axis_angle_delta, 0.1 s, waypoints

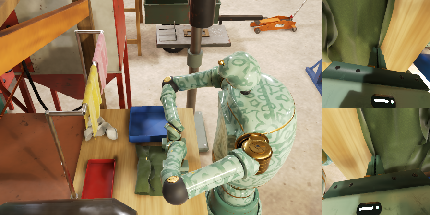R 337 -30 13, -1 0 -100, 100 0 -1, 2. L 335 100 13, -1 0 -100, -100 0 1, 2. Base. Camera 403 972 1235, -1 -75 -66, -100 1 0

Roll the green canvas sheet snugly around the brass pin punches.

right position: 1.0 -0.1 3.6; rotation: 0.15 -0.91 0.38 0.4; gripper: 0.0
left position: 1.0 0.1 3.5; rotation: -0.48 0.74 -0.47 0.5; gripper: 0.1
base: 0.0 0.0 0.0
